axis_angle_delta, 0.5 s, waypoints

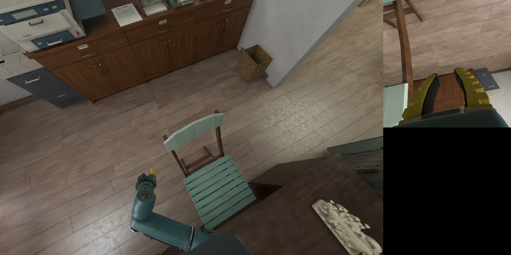R 376 173 769, 54 3 -84, -5 100 0, 36. Base. Camera 249 -26 1492, 32 -17 -93, -47 -88 0

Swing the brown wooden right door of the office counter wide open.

position: 0.1 0.0 0.0; gripper: 3.5
base: 8.2 -0.1 1.1
